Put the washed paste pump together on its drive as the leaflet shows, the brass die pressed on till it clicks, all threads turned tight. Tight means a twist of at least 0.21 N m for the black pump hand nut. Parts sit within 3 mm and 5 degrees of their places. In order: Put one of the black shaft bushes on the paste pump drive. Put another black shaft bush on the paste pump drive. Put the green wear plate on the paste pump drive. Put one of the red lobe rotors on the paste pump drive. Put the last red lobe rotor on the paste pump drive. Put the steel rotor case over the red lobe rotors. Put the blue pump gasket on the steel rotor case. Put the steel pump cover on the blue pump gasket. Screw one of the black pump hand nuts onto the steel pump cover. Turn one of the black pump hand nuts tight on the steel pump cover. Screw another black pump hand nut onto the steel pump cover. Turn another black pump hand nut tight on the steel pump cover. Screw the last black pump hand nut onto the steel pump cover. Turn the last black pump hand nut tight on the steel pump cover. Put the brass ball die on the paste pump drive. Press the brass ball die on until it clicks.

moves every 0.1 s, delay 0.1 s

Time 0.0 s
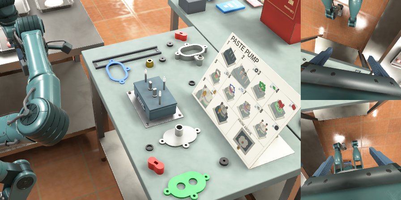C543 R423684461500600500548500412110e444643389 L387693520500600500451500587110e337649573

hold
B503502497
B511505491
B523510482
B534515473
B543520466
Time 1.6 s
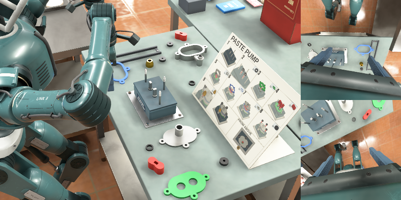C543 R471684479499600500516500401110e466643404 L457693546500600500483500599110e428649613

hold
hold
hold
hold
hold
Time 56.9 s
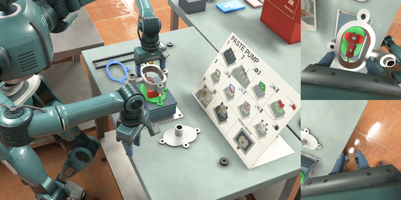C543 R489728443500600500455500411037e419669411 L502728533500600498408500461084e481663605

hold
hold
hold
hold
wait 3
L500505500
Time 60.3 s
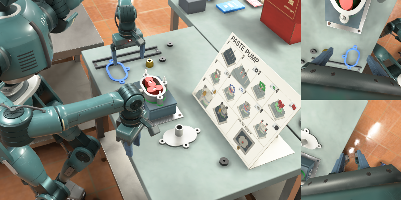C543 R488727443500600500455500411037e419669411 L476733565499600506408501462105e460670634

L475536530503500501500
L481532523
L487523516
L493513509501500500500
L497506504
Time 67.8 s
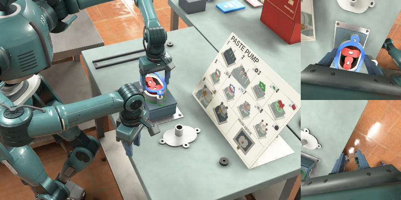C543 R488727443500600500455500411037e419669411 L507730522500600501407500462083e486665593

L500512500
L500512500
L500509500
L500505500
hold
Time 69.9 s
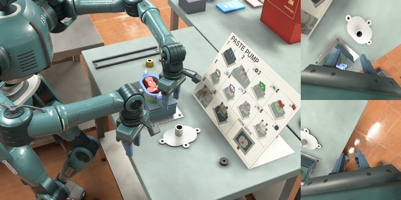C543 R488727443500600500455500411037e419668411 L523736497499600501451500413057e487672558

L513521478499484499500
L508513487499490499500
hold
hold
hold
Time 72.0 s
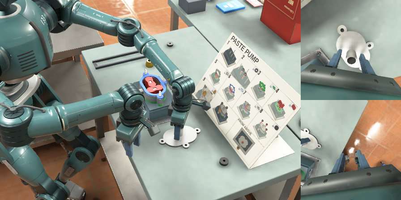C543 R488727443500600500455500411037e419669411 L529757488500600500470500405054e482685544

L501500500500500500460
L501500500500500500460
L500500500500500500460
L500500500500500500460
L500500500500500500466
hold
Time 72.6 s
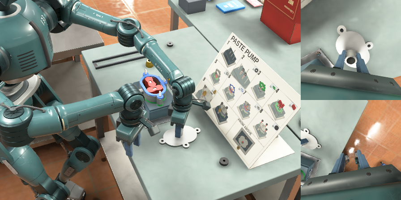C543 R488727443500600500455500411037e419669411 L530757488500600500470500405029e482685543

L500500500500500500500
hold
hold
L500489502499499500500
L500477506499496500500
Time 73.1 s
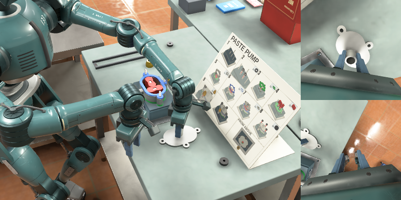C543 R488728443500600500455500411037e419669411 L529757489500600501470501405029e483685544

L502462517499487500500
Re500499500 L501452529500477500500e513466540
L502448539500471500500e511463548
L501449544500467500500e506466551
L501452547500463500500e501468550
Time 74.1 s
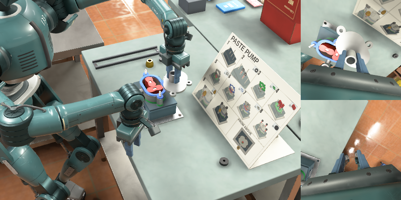C543 R488727443500600500455500411037e419668411 L517719522501600500575499433029e485656591

L461505513500469501500
L474505509500479500500
L487502503500489500500
hold
hold
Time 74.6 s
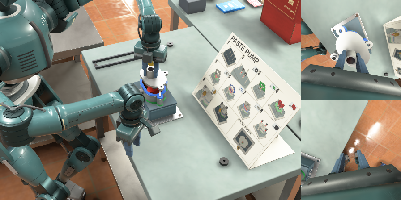C543 R488727443500600500455500411037e419668411 L502722527500600500595500470029e482656598

L500497500
hold
hold
L499497500
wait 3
L500501500501502499500
L500503500501504499500
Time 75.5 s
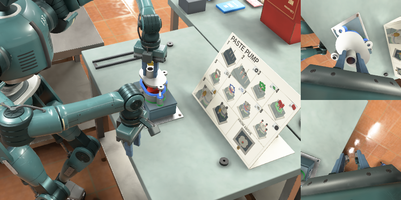C543 R488727443500600500455500411037e419668411 L502722527500600500595500469029e482656598

L499504500
L499504500
L500503500
L500503500
L500504500
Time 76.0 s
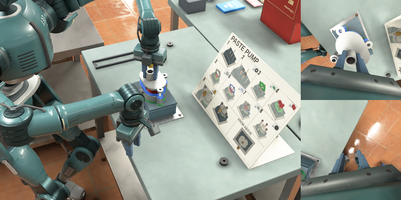C543 R488727443500600500455500411037e419668411 L502725527500600501594500466029e483657598

L500505500e500499499
L500502500e500498499
Le500499500
L500497500500500499500
hold
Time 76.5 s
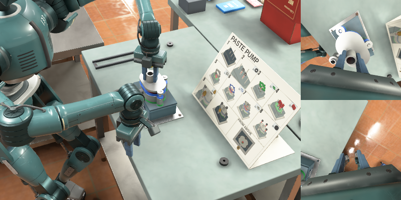C543 R488727443500600500455500411037e419668411 L502727527500600501594500466029e483657597

L500498500
L500502500
L500506500
L500507500
L500505500
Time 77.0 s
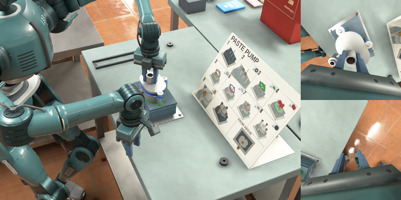C543 R488728443500600500455500411037e419668411 L502729527501600500594499466029e483658597

L500502500
hold
hold
L500501500499500500513
hold
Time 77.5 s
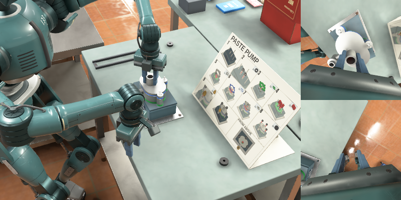C543 R488727443500600500455500411037e419668411 L502730527501600501594500466031e484659597

L499501500500500500500
hold
L500495500
L500486501
L501476503
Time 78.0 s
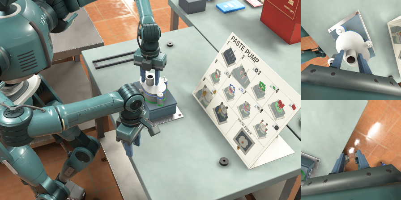C543 R488728443500600500455500411037e419668411 L502728527501600500594499466042e483658597

L501468506
L504475519500499500503e490490518
L508492539500498500500e485498533
L510508553500498500500e482510542
L511516557500498500500
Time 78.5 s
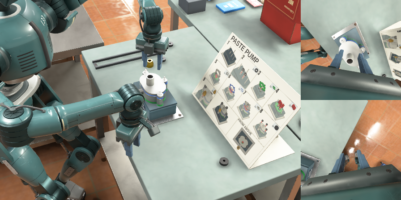C543 R488727443500600500455500411037e419668411 L505719539501600500595499468045e479655606

L510521556501497500504
L510524555501497500500
L511526554500498500500
L511526554500498500500
L511526554500498500503
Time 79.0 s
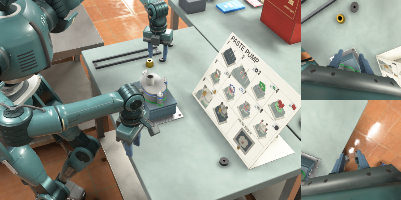C543 R488727443500600500455500411037e419668411 L511733573501600500596499472049e464667630

L510526554500497500500
L510524552
L509522547501498500500
L508518539501498500500
L506513528
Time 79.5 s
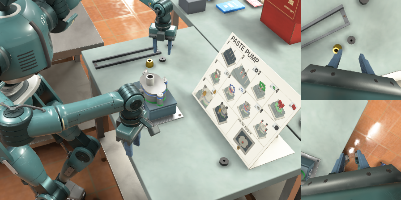C543 R488727443500600500455500411037e419668411 L515745598500600500597500476052e455673638

L503508516500499500503
L501503506
hold
hold
hold
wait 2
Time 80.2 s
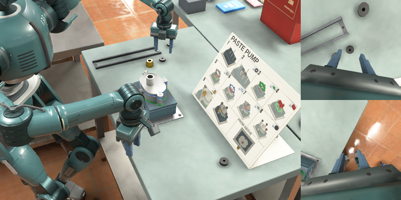C543 R488727443500600500455500411037e419668411 L516748604500600500597500477055e453675639

hold
L501501499
hold
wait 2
L498508500500505500500
L497516499500509500500
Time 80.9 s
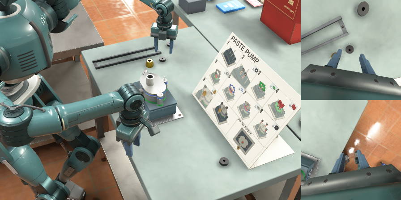C543 R488727443500600500455500411037e419668411 L516750603500600500597500474055e454675639

L497522499500510500500
L498524499500509500500
L499521499
L499516500
L499509500
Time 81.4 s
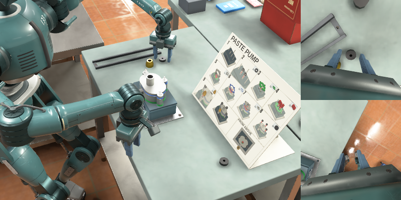C543 R488727443500600500455500411037e419668411 L515760603500600500593500463055e456676638

hold
hold
L500502500500500500460
L500502500500501500460
L500502500499500500460
L500502500499500500460
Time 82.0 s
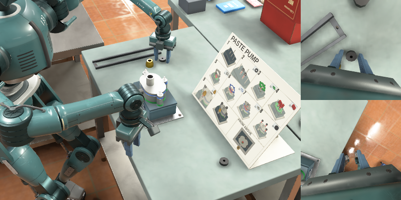C543 R488727443500600500455500411037e419668411 L515761603500600500592500462041e456676637

L501502500500500499463
hold
hold
hold
L500491499
L499480495
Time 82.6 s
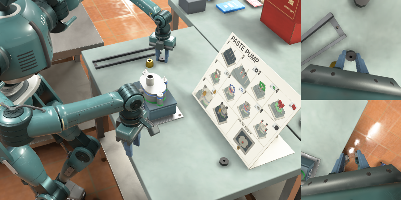C543 R488727443500600500455500411037e419668411 L515761603500600500593500462030e456676637

L495469483500499500500
L491463471500498500500
L488465459500498500500
L485470450500498501500e514489489
L484473446500497501500e521487484
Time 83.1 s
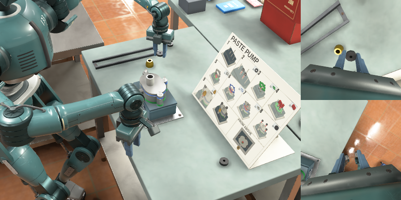C543 R488727443500600500455500411037e419668411 L511745591501600500593499464030e455674638

L484473446500497501500e523485480
L483474445500498501500
L483474446500498500500
L484476449499497500500
L486479455
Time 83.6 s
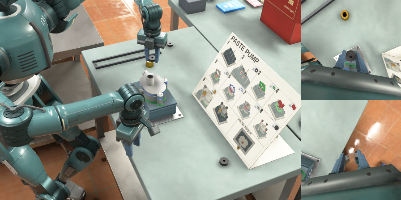C543 R488727443500600500455500411037e419668411 L502729558501600501595500469030e470664623

L489488465499498501500
L493496476
L497500488
L499500496500500500500
hold
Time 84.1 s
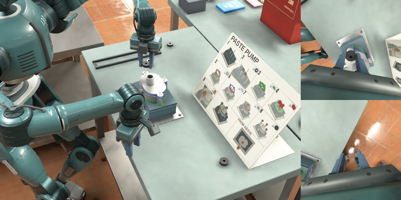C543 R488727443500600500455500411037e419668411 L498724544500600500596500472030e476662615

hold
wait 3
L500500501
hold
hold
hold
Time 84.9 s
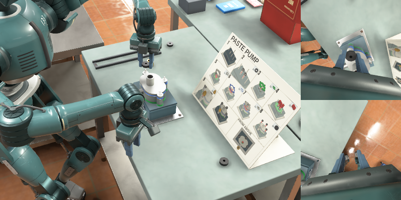C543 R488727443500600500455500411037e419668411 L498724545500600500596500472030e476662615

L500503499
L499506499
L499507499e501500499
L500506500e500499500
L500506500
L500505500
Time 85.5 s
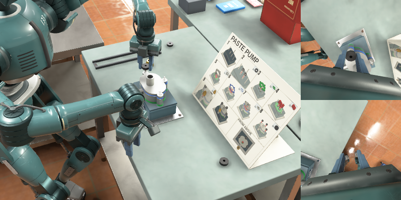C543 R488728443500600500455500411037e419669411 L498727544500600500596500472030e476662615

L500505500
L500504500
hold
hold
hold
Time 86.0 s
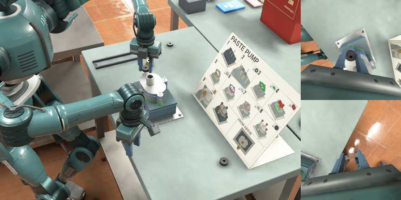C543 R488727443500600500455500411037e419668411 L497729544500600500596500472030e476663614

L500502500
L500504500
L500505500
L500505500499504500500
L500503500499525500500
L500503500500547500500
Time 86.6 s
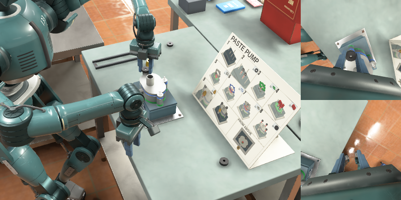C543 R488727443500600500455500411037e419668411 L497731544500600500595500470030e476663615

L500503500500557499500e500502501
L500503500500559499500
L500503500500559500500e500501501
L500503500500559500500
L500503500500560500500
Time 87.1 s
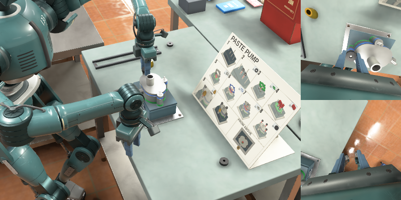C543 R488727443500600500455500411037e419668411 L497731544500600500526500404030e476664615

L500503500500560500500e500501501
L500503500500560500500
L500503500500560500500
L500503500499559500500e500503500
L501503500500559500500
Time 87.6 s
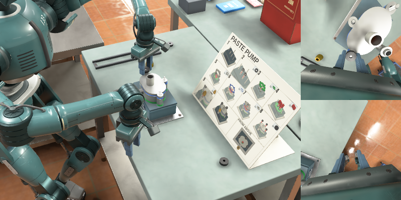C543 R488727443500600500455500411037e419668411 L497731544500600500418500443030e477665615

L501503500500560500500
L501503500499560500500e499501502
L501503500500559500500
L501503500500559499500
L501503500500560500500e500501501
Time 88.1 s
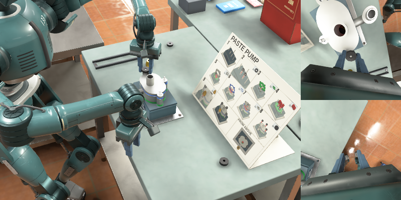C543 R488727443500600500455500411037e419668411 L497731544500600500412500547030e476666615

L501503500500560500500
L501503500500559499500
L501503500500559499500
L501503500500560500500e500500500
L501503500500560500500
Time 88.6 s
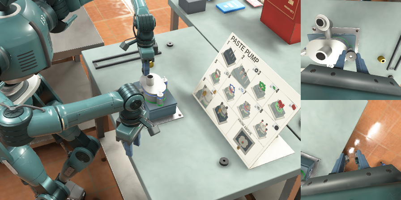C543 R488727443500600500455500411037e419668411 L497731544500600500503500600030e477666615

L501502500500559499500
L501502500500555499500
L501502500500535500500
L501502500500513500500
hold
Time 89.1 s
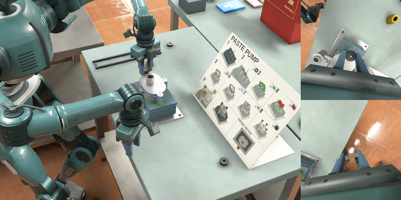C543 R488727443500600500455500411037e419668411 L497731544500600500578500563030e477668615

hold
L501502500500500500512
hold
hold
hold
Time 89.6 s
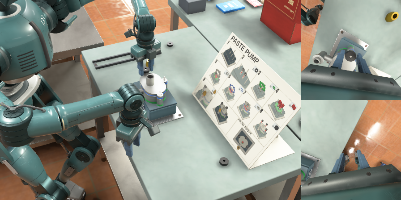C543 R488727443500600500455500411037e419668411 L498731544500600500578500562042e477668615

L499500500500497500500e500496499
L500500500500477500500e500496499
L500498500500456500500
L500498500500447500500
L500499500500445500500
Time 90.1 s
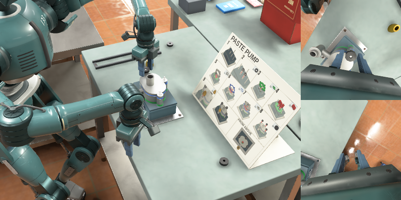C543 R488727443500600500455500411037e419668411 L498731544500600500553500585042e477667615

L500499500500444500500e500496499
L500498500500444500500
L500498500499445500500
L500500500499445500500
L500501500500445500500e500497499
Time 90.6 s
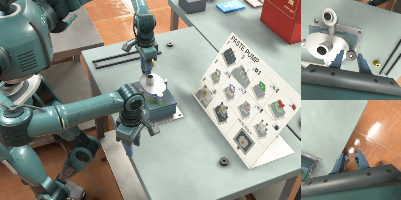C543 R488727443500600500455500411037e419668411 L498730544500600500444500583042e476666615

L500500500500445500500
L500499500500445500500
L500500500500445501500
L500500500500444501500e500497500
L500500500500444500500
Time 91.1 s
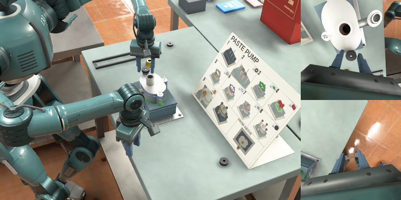C543 R488727443500600500455500411037e419668411 L498730544500600500400500504042e477665615

L500500500500445500500
L500501500500445500500e500498499
L500500500500445500500
L499499500500445500500
L499500500500444500500
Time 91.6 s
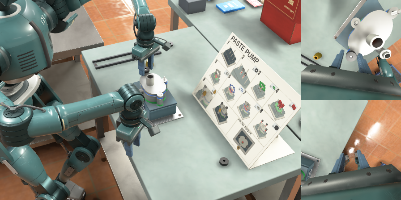C543 R488728443500600500455500411037e419668411 L498730544500600500456500410042e476664615

L500501500500444500500e500497499
L501500500500445500500
L500500500500445500500
L500500500500445500500e500497499
L500500500500449500460
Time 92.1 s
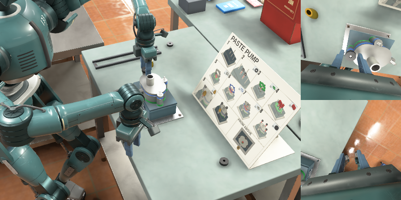C543 R488727443500600500455500411037e419668411 L497731544500600500556500417042e476663615

L500499500500468500460
L500500500500488500461
hold
hold
hold
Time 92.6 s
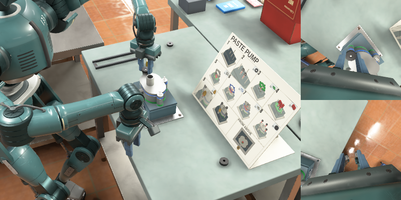C543 R488727443500600500455500411037e419668411 L497730544500600500583500445030e476663615

L501500500500524500500
L501501500500547500500
L501501500500555500500e500500500
L501501500500556500500
L501501500500556500500
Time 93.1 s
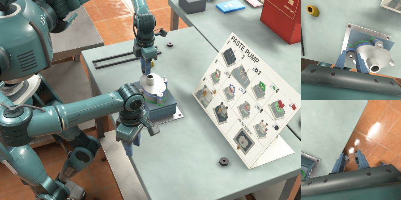C543 R488727443500600500455500411037e419668411 L497730544500600500522500402030e476663615

L501501500500555500500
L501501500500556500500e500500500
L501501500500556500500
L501501500500556499500
L501501500500556499500
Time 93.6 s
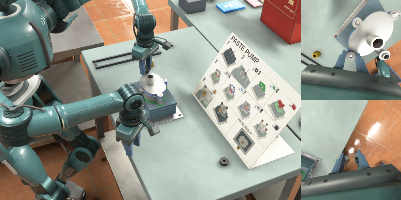C543 R488727443500600500455500411037e419668411 L497730544500600500434500425030e476664615

L501501500500556499500e500500500
L501501500500555499500
L501501500500555499500
L501501500500556499500
L501501500500556499500e499499502
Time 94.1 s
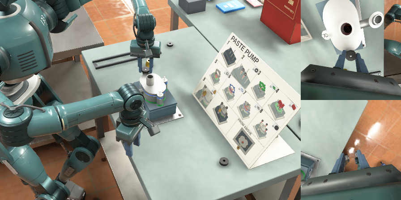C543 R488727443500600500455500411037e419668411 L497730544500600500405500530030e477666615

L501501500499555500500
L501501500499555500500
L501501500499556499500
L501501500500556499500e500500500
L501501500500555499500
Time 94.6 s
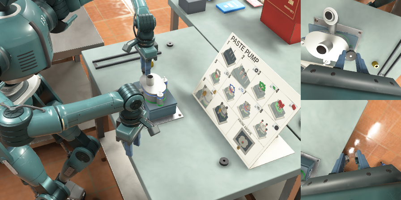C543 R488727443500600500455500411037e419668411 L497730544500600500469499595030e477666615

L501501500499555499500
L501501500499556500500
L501501500500556500500e500500500
L501501500500552500500
L501501500499532500500
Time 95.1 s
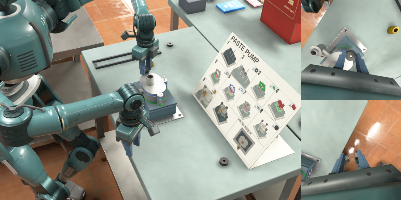C543 R488727443500600500455500411037e419668411 L497731544500600500573500569030e477667615

L501501500499511500500
hold
hold
L501501500500500500512
hold
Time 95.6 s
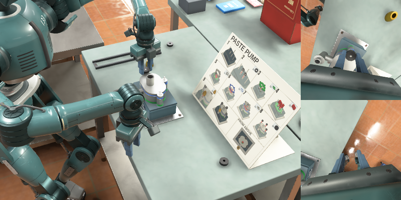C543 R488727443500600500455500411037e419668411 L498731544500600500580500561035e477667615

hold
hold
L499499500499495500500
L499500500500476500500
L500500500500456500500e500496499
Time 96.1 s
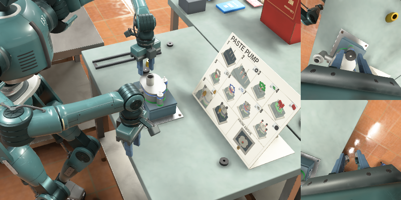C543 R488727443500600500455500411037e419668411 L497731544500600500569500572042e476667615

L500500500500447500500
L500500500500445500500
L500500500500445500500
L500500500500445500500e500498500
L500500500500445500500
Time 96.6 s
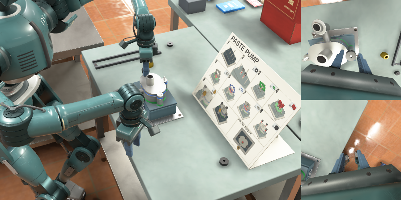C543 R488727443500600500455500411037e419668411 L498731544500600500484500599042e476666615

L500500500499444500500
L500500500499444500500e499499501
L500500500500445501500
L500499499500445501500
L500500500500445500500e500497499
